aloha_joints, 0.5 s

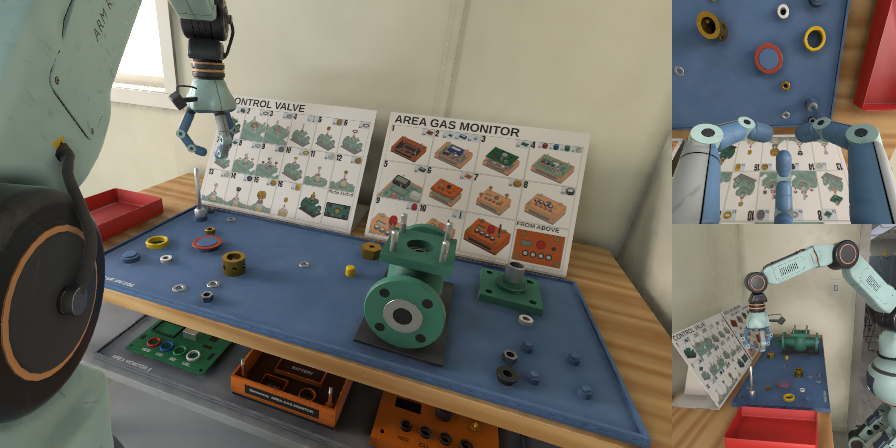R joints -26 33 71 -4 69 -33, 522 254 1034, -1 -1 -100, 50 87 -1, 28, tips 0 -22 133, 19 11 133, -19 11 132. Torso joints 270. Base. Camera -106 -242 1238, 86 30 -41, 36 -93 6
[-0.456, 0.578, 1.235, -0.070, 1.211, -0.575, 0.19, 0.000, -0.022, 0.133, 0.019, 0.011, 0.133, -0.019, 0.011, 0.132, 0.270, 0.000, 0.000, 0.000]

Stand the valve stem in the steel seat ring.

[-0.536, 0.733, 0.989, -0.075, 1.302, -0.501, 0.20, 0.000, -0.022, 0.133, 0.019, 0.011, 0.132, -0.019, 0.011, 0.132, 0.270, 0.000, 0.000, 0.000]
